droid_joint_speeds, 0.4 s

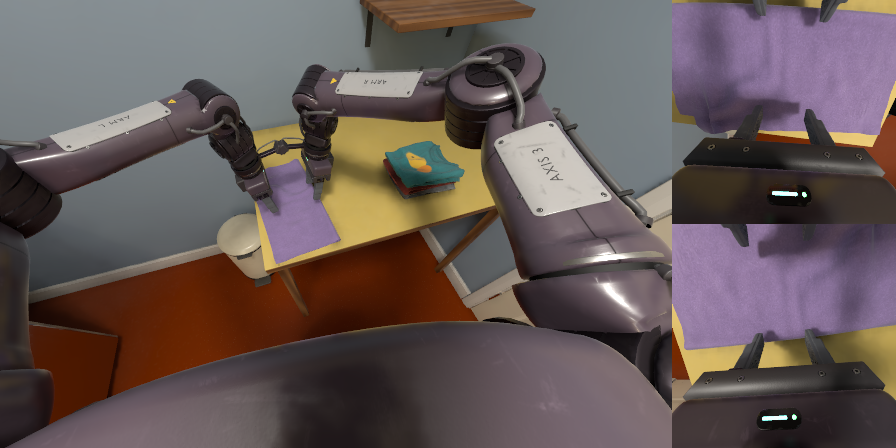R joints 101 8 -116 63 -66 27 47, 588 -29 45, -3 16 -99, 98 19 0, 59. L joints 93 26 -98 78 -76 9 63, 564 95 44, 3 -16 -99, -98 -19 0, 60. Torso joints 642. Base. Camera 127 -12 540, 54 -10 -83, -18 -98 0

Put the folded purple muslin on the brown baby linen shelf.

[-0.06, -0.06, -0.02, -0.08, 0.04, -0.01, 0.00, 0.46, 0.05, -0.03, -0.19, 0.00, 0.15, 0.07, 0.05, 0.45, -0.009, 0.000, 0.000, 0.000]
